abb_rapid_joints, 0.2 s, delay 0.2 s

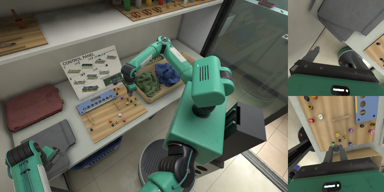R joints 99 39 -91 119 -82 90 22, 477 -123 995, -1 0 -100, 85 -53 0, 21. L joints 116 65 -112 95 100 -90 29, 583 444 1021, 1 0 -100, 0 -100 0, 110. Torso joints 591. Base. Camera 180 417 1752, 20 -59 -78, -91 -40 6
T_ROB_R: MoveAbsJ [98.9,38.9,-91.5,118.9,-81.8,90.2,22.2], vmax, fine, tool0;
T_ROB_R: g_MoveTo 21.1;
T_ROB_L: MoveAbsJ [115.5,64.5,-111.9,95.3,100.5,-89.8,28.7], vmax, fine, tool0;
T_ROB_L: g_MoveTo 110.0;
Set_torso [590.8];
Set_base [0.0,0.0,0.0];

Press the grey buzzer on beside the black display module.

T_ROB_R: MoveAbsJ [98.0,45.5,-91.3,108.8,-83.4,92.4,5.7], vmax, fine, tool0;
T_ROB_R: g_MoveTo 0.2;
